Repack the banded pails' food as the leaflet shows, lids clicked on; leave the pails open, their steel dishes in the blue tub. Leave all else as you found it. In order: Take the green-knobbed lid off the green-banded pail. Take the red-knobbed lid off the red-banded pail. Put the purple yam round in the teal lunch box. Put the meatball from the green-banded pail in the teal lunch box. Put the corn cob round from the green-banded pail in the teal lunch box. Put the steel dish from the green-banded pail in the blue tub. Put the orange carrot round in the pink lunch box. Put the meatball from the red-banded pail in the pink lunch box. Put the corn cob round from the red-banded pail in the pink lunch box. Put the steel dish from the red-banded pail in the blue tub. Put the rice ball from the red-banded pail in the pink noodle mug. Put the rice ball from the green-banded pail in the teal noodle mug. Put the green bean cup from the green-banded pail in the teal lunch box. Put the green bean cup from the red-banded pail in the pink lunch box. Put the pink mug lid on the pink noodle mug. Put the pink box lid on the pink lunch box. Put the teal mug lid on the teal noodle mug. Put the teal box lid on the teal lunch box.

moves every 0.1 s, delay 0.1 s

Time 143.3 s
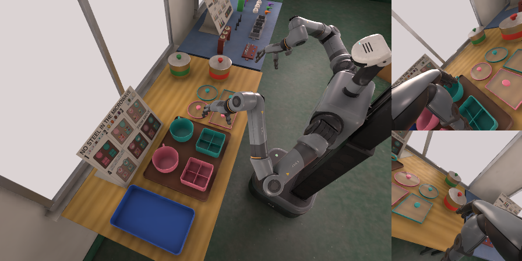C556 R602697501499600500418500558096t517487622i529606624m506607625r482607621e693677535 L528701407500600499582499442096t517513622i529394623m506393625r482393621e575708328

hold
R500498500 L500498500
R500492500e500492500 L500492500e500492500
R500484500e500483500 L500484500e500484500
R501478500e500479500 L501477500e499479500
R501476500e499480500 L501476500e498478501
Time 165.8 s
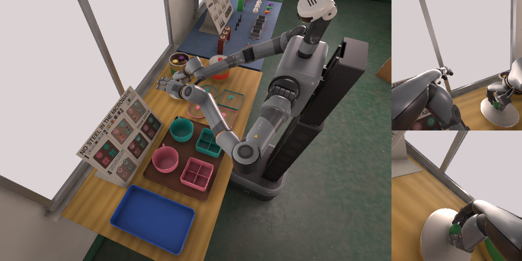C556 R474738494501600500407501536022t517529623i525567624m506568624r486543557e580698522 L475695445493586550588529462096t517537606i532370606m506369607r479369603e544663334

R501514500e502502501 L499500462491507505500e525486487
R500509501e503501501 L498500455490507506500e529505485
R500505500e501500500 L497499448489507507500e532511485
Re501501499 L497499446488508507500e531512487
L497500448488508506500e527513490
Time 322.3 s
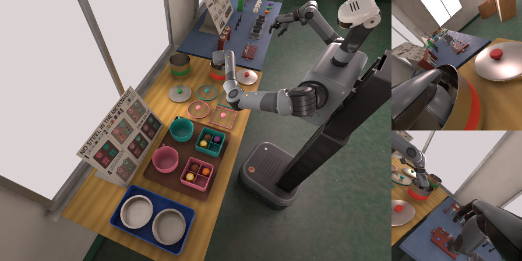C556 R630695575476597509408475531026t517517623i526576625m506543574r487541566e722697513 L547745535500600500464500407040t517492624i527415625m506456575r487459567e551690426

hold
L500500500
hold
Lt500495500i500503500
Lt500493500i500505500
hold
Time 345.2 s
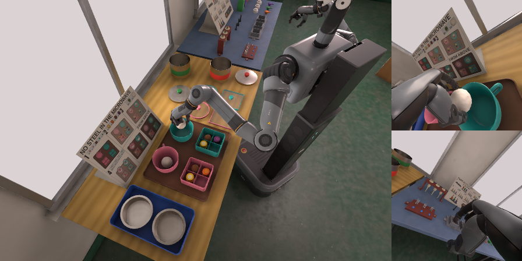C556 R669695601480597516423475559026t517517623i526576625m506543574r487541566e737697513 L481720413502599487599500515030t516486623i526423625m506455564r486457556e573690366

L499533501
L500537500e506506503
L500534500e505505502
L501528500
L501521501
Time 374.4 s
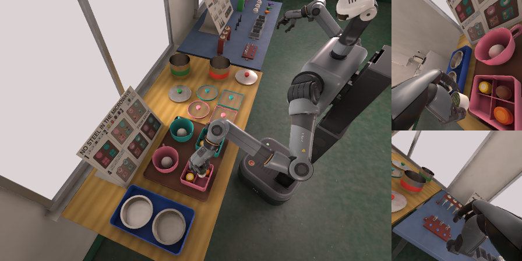C556 R645695586477597511411475539026t517517623i526576625m506543574r487541566e732697517 L506716346516594471587501549020t516479624i526430625m506455563r486457556e601693337

L500522498499499500500
L500512500
R500500500 L500505501
hold
hold
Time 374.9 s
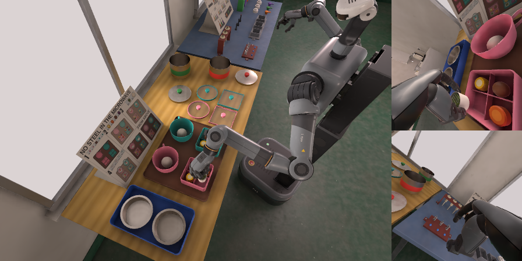C556 R645695586477597511411475539026t517517623i526576625m506543574r487541566e732697517 L507726344517594470586501552020t516479624i526430625m506455563r486457556e603695338

hold
L500509500
L500518500501500500500
L500523500e504502501
L500523501
L500521501
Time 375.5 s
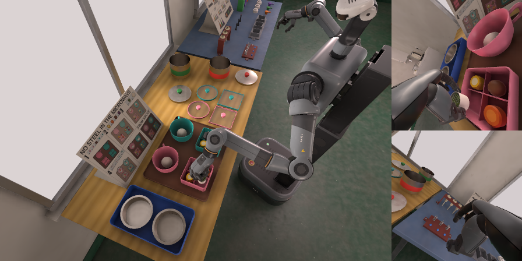C556 R645695586477597511411475539026t517517623i526576625m506543574r487541566e732697517 L506733344517594471586500552020t516479624i526430625m506455563r486457556e604696339

L500518500
L500514500
L500511500
L500506500
hold
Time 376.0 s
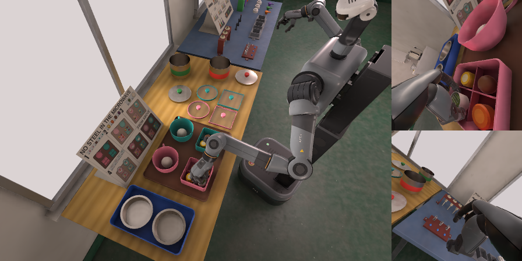C556 R645695586477597511411475539026t517517623i526576625m506543574r487541566e732697517 L506741344517594471586500552020t517479624i526430625m506455563r486457556e605698340

hold
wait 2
Lt502494499i500506499
Lt501500500i500501500
Lt500501500i500499500
Lt500502500i500499500
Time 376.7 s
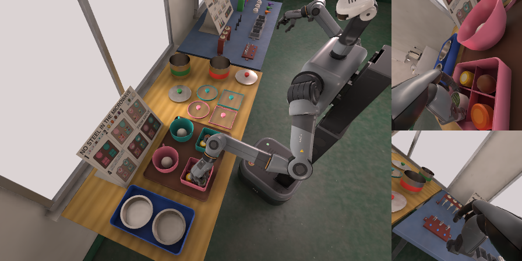C556 R645695586477597511411475539026t517517623i526576625m506543574r487541566e732697517 L506742344517594471586500552021t516479624i526429625m506455563r486457556e605698340

Lt500502500i500499500
hold
Lt500503500
hold
L500499500t500503500
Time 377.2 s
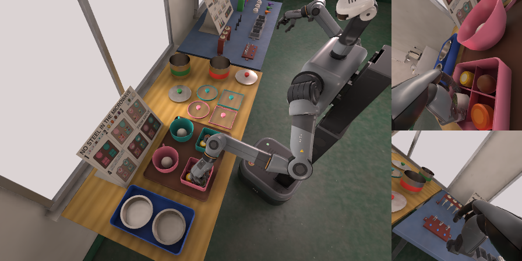C556 R645695586477597511411475539026t517517623i526576625m506543574r487541566e732697517 L506742344517594471586500552022t516480623i526427625m506455563r486457556e605698340

hold
L500495500t501503500
L500487500
L500479500t501500500m500500501r500500501
L500474500t500498500m500501505r500501504
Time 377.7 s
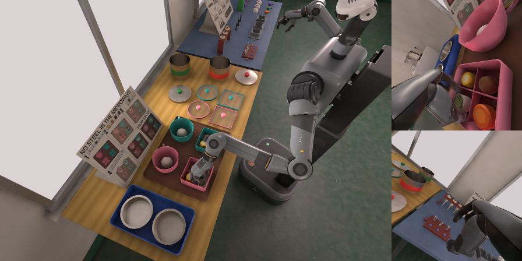C556 R645695586477597511411475539026t517517623i526576625m506543574r487541566e732697517 L506740344517594471586500552026t517483623i526427625m506455563r486457556e604698340

L501474499m500502507r500502506e497492495
L500477499m500501507r500502507
L500482500m500500506r500501505
L500487501m500499504r500500504
L500492500m500500503
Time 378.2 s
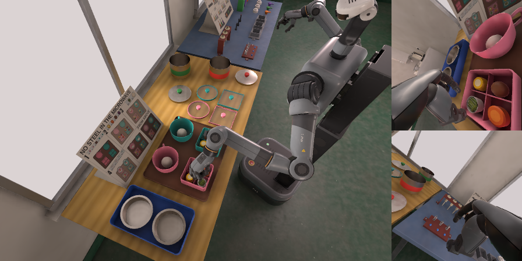C556 R645695586477597511411475539026t517517623i526576625m506543574r487541566e732697517 L506727344517594471586501552023t517481623i526427625m506457572r487460564e603695338

Lr500500502
Lm500500501
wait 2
Li500498500m500500501
Lt500507501i501490501m500499511
Lt500518501i502481501m500489531
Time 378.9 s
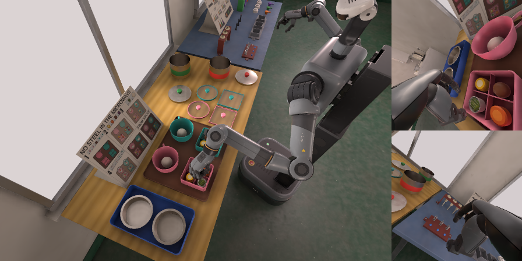C556 R645695586477597511411475539026t517517623i526576625m506543574r487541566e732697517 L507725344517594471586500552023t517481623i526427625m506456575r487460567e603695338

Lt500525500i503473499m500461546
Lt500524498i502476497m500440537
Lt500516497m500455518
Lm500474501
Lm500489499
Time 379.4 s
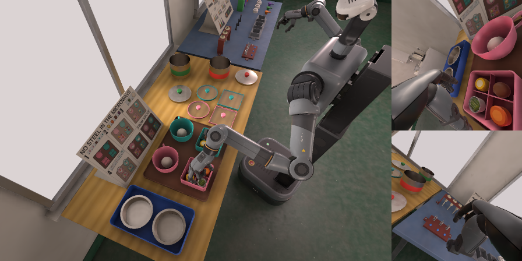C556 R645695586477597511411475539026t517517623i526576625m506543574r487541566e732697517 L506725344517594471586500552094t517510623i529395624m506404626r487460567e603695338

hold
L499494503500501500500t500495501i499505501m500508500
L499485508501502500500t500489502i499511501m500512500
L497483521502503501500t500488502i499512501m500511500
R500500500 L495489537503505501500t500487500i499510499m500511500e485501503
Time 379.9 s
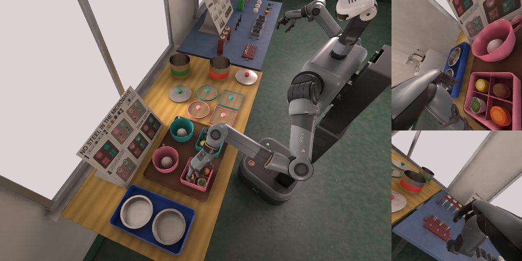C556 R645695586477597511411475539026t517517623i526576625m506543574r487541566e732697517 L506722346516594471586500550090t517508623i528400625m506402625r487460567e602695338

L493495548503508501500t500489500i499509499m500512500e481502504
L492498552504509502500t500490500i499511500m500512500e479504507
L492499553505508502500t500488500i499512500m500512500e478505509
L493499554505508501500t500488500i499512500m500507500
L494500554504509501500t500490500i500505500m500505500
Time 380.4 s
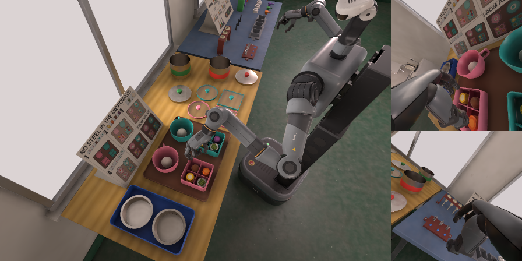C556 R645695586477597511411475539026t517517623i526576625m506543574r487541566e732697517 L503719368510596475592500540059t517492624i527416625m506418625r487460567e591696341

L496500554504509501500t500498500i500505500m500504500
L498500554505508501500t500498500
L499499553506509501500
L500499553505509501500t501493499i500504499m500503499r500500498e477503515
L502499554505509501500t500499500i500501500m500501500r500501500e476502517
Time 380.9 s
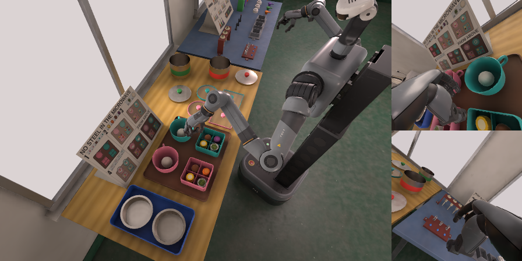C556 R645695586477597511411475539026t517517623i526576625m506543574r487541566e732697517 L500719401505598483597499522039t517482624i526426625m506426625r487460567e578699349

L503500554505509501500i500499500m500499500e478504520
L504500553505509500500r500500501e479505522
L505500553506509500500t500501500m500499500e480505524
L506499553506508500500
L506500553505508500500
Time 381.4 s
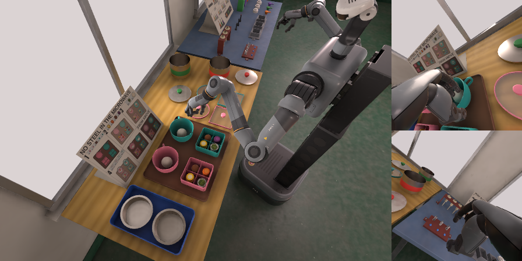C556 R645695586477597511411475539026t517517623i526576625m506543574r487541566e732697517 L501719431501600491600499506038t517480624i526426624m506426625r487460567e564701361

L505502553505509500500
L505509548505508501500
L504520538504506501500
L503526524503504500500
L501526510502502500500
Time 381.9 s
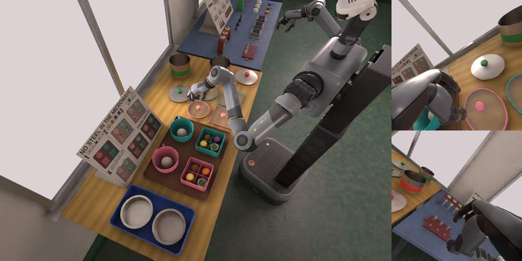C556 R645695587477597511411475539026t517517623i526576625m506543574r487541566e732697517 L504724458500600498600500491038t517480624i526426624m506426625r487460567e557705375

L500521502
L500512500
L500505499
hold
hold
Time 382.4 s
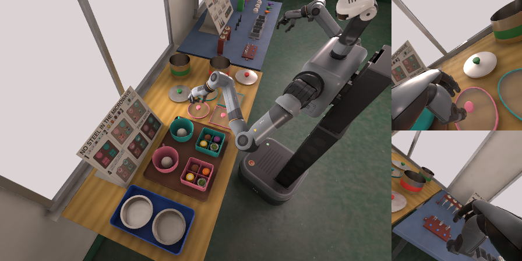C556 R645695586477597511411475539026t517517623i526576625m506543574r487541566e732697517 L504732461500600500599500489038t517480624i526426624m506426625r487460567e559707376

L502511500e502500496
L503522500e505502495
L502526500e507504496
L501525500
L501520500
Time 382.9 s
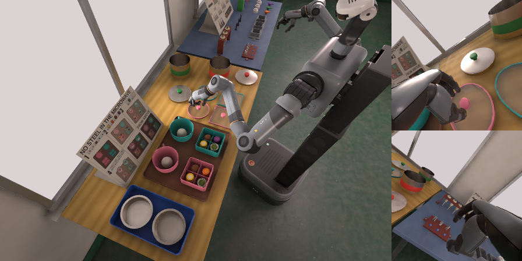C556 R645695586477597511411475539026t517517623i526576625m506543574r487541566e732697517 L505740461500600500599500489038t517480624i526426624m506426625r487460567e561708375

L501514500
L500506500
L500502500
hold
hold
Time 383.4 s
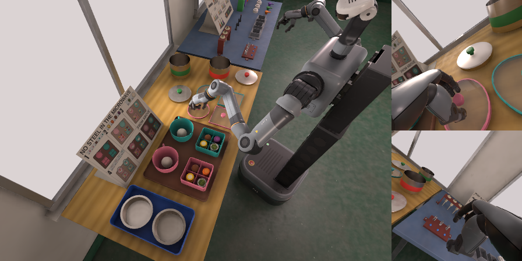C556 R645695586477597511411475539026t517517623i526576625m506543574r487541566e732697517 L505747461500600500599500489038t517480624i526426624m506426625r487460567e563709374

Lt500497500i500502500m500503500
Lt500495500i500504500m500505500
Lt500495500i500504500m500505500
Lt500495500i500504500m500505500
Lt500496500i500504500m500505500
Lt500496500i500504500m500505500
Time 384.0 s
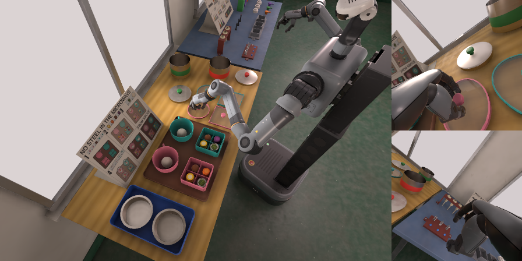C556 R645695586477597511411475539026t517517623i526576625m506543574r487541566e732697517 L505747461500600500599500489026t517475624i526431624m506432625r487460567e563709374

Lt500496500i500505500m500505500
Lt500501500i500499500m500505500
Lt500492498i500503499m500503498r500500499
Lt501483495i499507498m500506497r500500497
Lt502482495
Lt502485495m500507497r500500497
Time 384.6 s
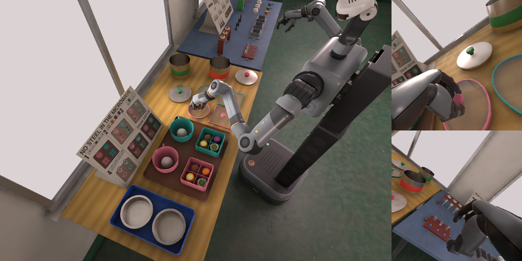C556 R645695586477597511411475539026t517517623i526576625m506543574r487541566e732697517 L505747461500600500599500489020t517472623i525434624m506436624r487460566e563709374

Lt502485496i499509498m500508497r500500497
Lt502485496r500500497
Lt502484496r500500497
L500498500t502483495m500508497r500500497
L500487500t502482495
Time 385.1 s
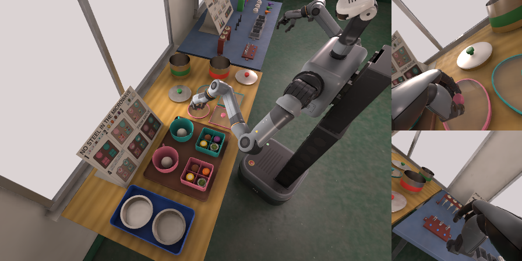C556 R645695586477597511411475539026t517517623i526576625m506543574r487541566e732697517 L505747461500600500599500489019t517471623i525434625m506437624r487460561e563709374

L500475500i499510497r500499498
L500463499t502482494m500509496r500499498
L499454497t502481494e487490502
L495451491t502480493i499511497m500510496r500499499e486487498
L491452483t503478493i499512497
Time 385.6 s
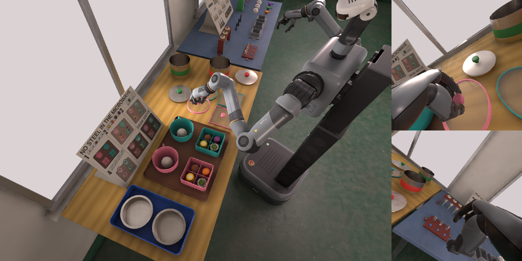C556 R645695586477597511411475539026t517517623i526576625m506543574r487541566e732697517 L505731460500600500599500490019t517471623i525434625m506437624r487459557e559706375

L487461471r500499499
L482472462
L479484456i499512496
L478492453
L477497451500500500500
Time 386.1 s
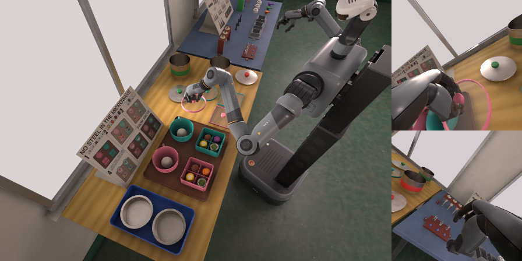C556 R645695586477597511411475539026t517517623i526576625m506543574r487541566e732697517 L497713444500600500599500489018t517470623i525434625m506437624r486458556e559700366

L477498451
L477498452
L477499452
L477499452e512494485
L477499452
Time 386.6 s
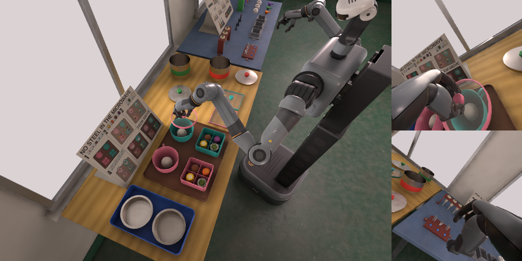C556 R645695586477597511411475539026t517517623i526576625m506543574r487541566e732697517 L484711417500600500599500489018t517470623i525434625m506437624r486458556e568699355

L477498452
L478498452
L477498452
L477498452
L478499452
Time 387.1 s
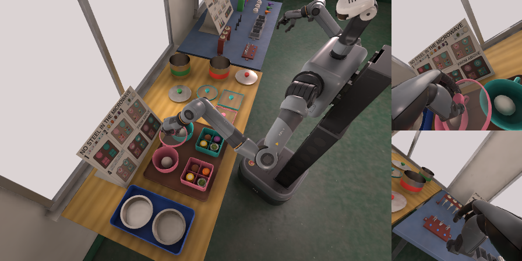C556 R645695586477597511411475539026t517517623i526576625m506543574r487541566e732697517 L472710390500600500599500489018t517470623i525434625m506437624r486458556e571696350

L478499453
L480500457
L483502463
L488509475
L494515487
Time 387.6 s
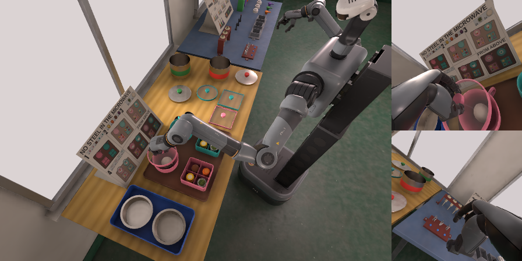C556 R645695586477597511411475539026t517517623i526576625m506543574r487541566e732697517 L461711367500600500599500489018t517470623i525434625m506437624r486458556e568691349

L498514495
L499507499
L500502500
hold
hold
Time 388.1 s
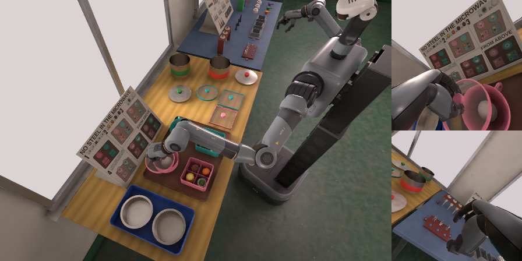C556 R645695586477597511411475539026t517517623i526576625m506543574r487541566e732697517 L459716362500600500599500489018t517470623i525434625m506437624r486458556e568692350

L500500501
L501501502
L503504508500500498500
L505508515501500496500e499499500
L505512516501500495500
L505515513501500494500
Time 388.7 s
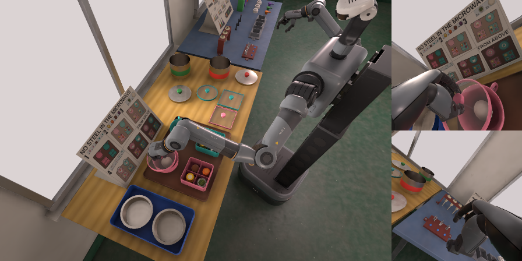C556 R645695586477597511411475539026t517517623i526576625m506543574r487541566e732697517 L460718366503600500599497489018t517470623i525434625m506437624r486458556e568692350

L501514508501500494500
L499511503500500494500
L502506500
L506503499500500501500
L507502499500500505500
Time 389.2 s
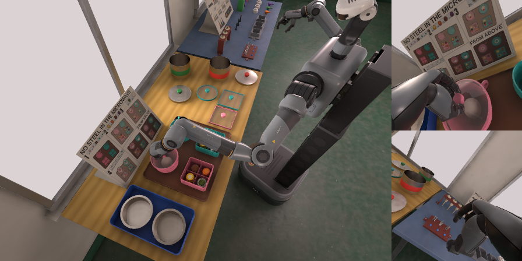C556 R645695586477597511411475539026t517517623i526576625m506543574r487541566e732697517 L461724369513599501599487489018t517470623i525434625m506437624r486458556e566692352

L506504499501500508500
L505506499501500509500
L504506499501500508500
L502504500501500505500
L501501500
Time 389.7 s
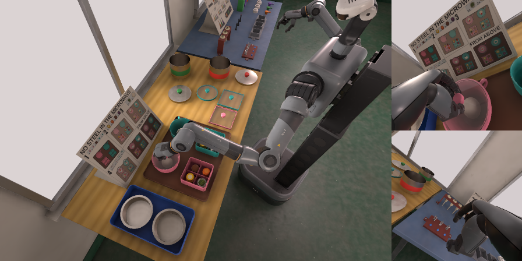C556 R645695586477597511411475539026t517517623i526576625m506543574r487541566e732697517 L464727369499600502599501489018t517470623i525434625m506437624r486458556e574698350

hold
hold
L500503500
L500506500
L501508500
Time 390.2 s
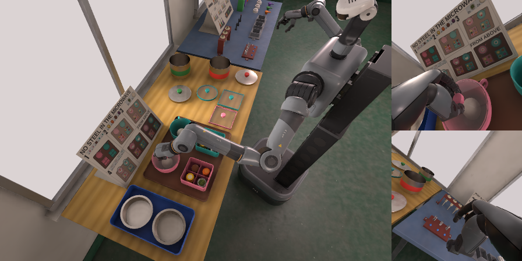C556 R645695586477597511411475539026t517517623i526576625m506543574r487541566e732697517 L464727369497600503599503489018t517470623i525434625m506437624r486458556e575698350

L501510500
L501513500
L501515500
hold
L501514500
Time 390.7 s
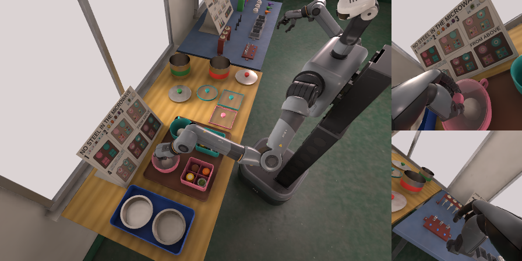C556 R646695587477597511411475539026t517517623i526576625m506543574r487541566e732697517 L464728369496600503599504489018t517470623i525433624m506437624r486458556e575699350

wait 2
L501511500
R498499500 L501507500
L501503500
L501500500
L501498500
R500500500 L501497499
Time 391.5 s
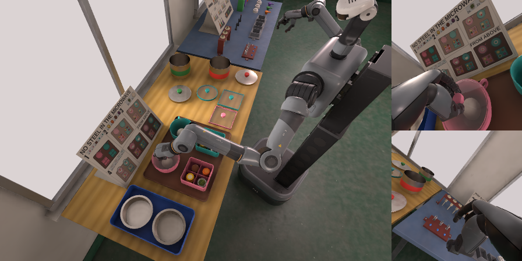C556 R645695586477597511411475539026t517517623i526576625m506543574r487541566e732697517 L464727369497600503599503489018t517470623i525433624m506436624r486458556e575699350

hold
hold
hold
hold
L500500501t501489497i500506499m500505498
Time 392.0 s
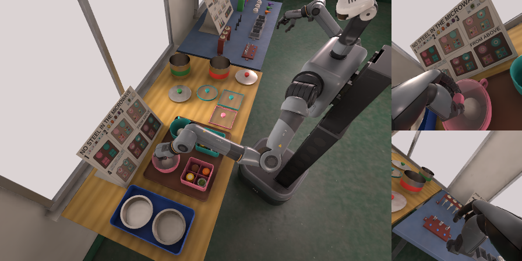C556 R645695586477597511411475539026t517517623i526576625m506543574r487541566e732697517 L464727369498600503599503489018t517470623i525433624m506437624r486458556e575698350

L500502500t500499500i500501500m500501500
Lt500501500i500499500m500499500
Lt500502500i500499500m500499500
L501500500t500502500i500498500m500498500
L501497501t500502500i500497500m500497500
L502487502500501500500t500507500i501492500m500491500r500501504
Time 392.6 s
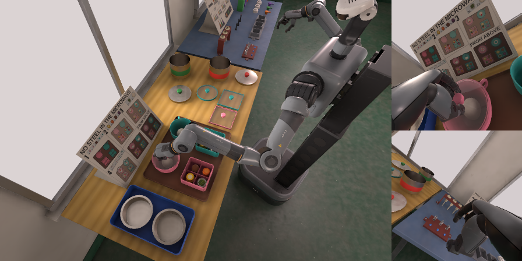C556 R645695587477597511411475539026t517517623i526576625m506543574r487541566e732697517 L464727369497600503599503489023t517472624i525431625m506435625r486458556e575698350

R500500500 L506477505500504500500t500507500i501494500m500490499r500502506
L516480515499509500500i500498500m500494500r500503507
L526489526499515500500m500499500r500501506
L531496530500518500500r500500504
L532499532500519500500r500499503
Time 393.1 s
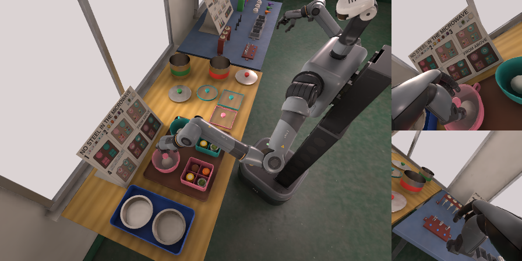C556 R645695586477597511411475539026t517517623i526576625m506543574r487541566e732697517 L471719375498600502597503476038t517480624i526425625m506425625r487460564e578697347

L532500532500519499500
L533501532500519499500r500500501
L533500532500519500500
L532500533500519500500
L532500533500519499500
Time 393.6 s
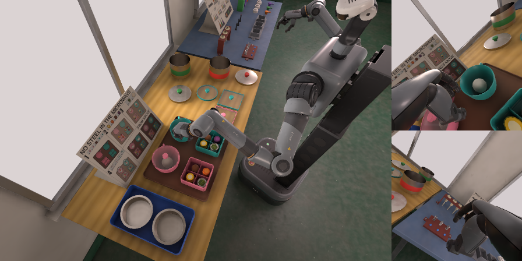C556 R645695586477597511411475539026t517517623i526576625m506543574r487541566e732697517 L487719391498600502584503446038t517480624i526426625m506426625r487460567e587699345

L533501532500519499500e505496495
L533501532500519499500
L533500532500520499500
L532500532500520500500
L532500533500519500500
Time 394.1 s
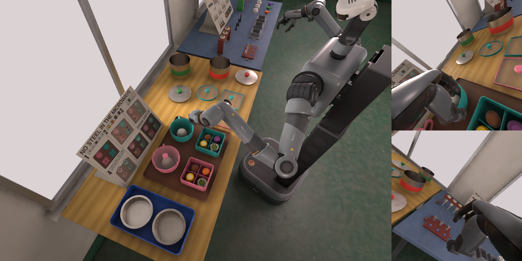C556 R645695586477597511411475539026t517517623i526576625m506543574r487541566e732697517 L505719409499600501560502420038t517480624i526426625m506426625r487460567e590698343

L532500533500519499500
L532500532500519499500
L532500532500519500500
L533500532500519500500
L533502532500518500500
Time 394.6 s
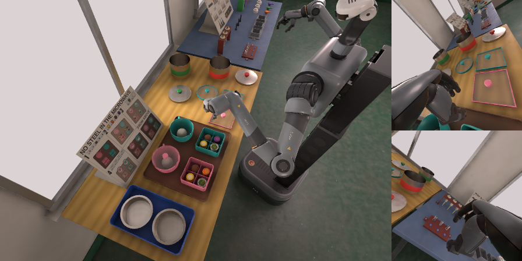C556 R645695586477597511411475539026t517517623i526576625m506543574r487541566e732697517 L524719429500600501523501403038t517480624i526426625m506426625r487460567e586697343

L531505531500518500500
L526514527500516500500
L521523521500512500500
L512526512500507499500
L505524505
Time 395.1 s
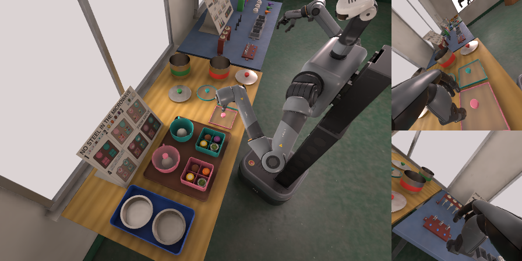C556 R645695587477597511411475539026t517517623i526576625m506543574r487541566e732697517 L540725444499600500492500400038t517480624i526426625m506426625r487460567e579697346

L501516501
L500508499
hold
hold
hold
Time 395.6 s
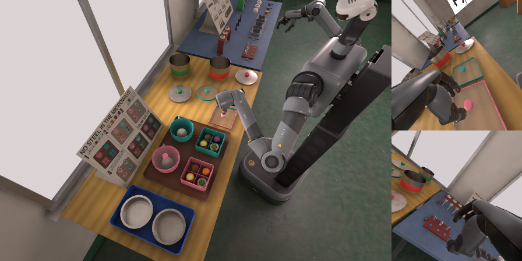C556 R645695586477597511411475539026t517517623i526576625m506543574r487541566e732697517 L541733445500600500490500401038t517480624i526426625m506426625r487460567e580698346

L501510500
L502521500500501501500
L502525500
L501524500
L500519500
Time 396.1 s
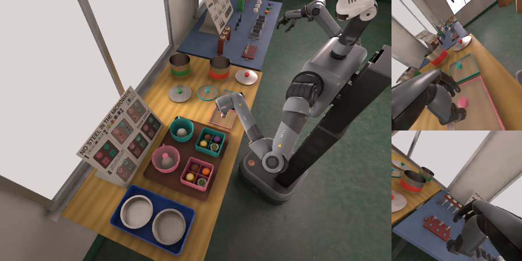C556 R645695586477597511411475539026t517517623i526576625m506543574r487541566e732697517 L542740446500600500489500401038t517480624i526426625m506426625r487460567e582699346

L500513500
L500506500
hold
hold
Lt500495500i499506500m500505500
hold
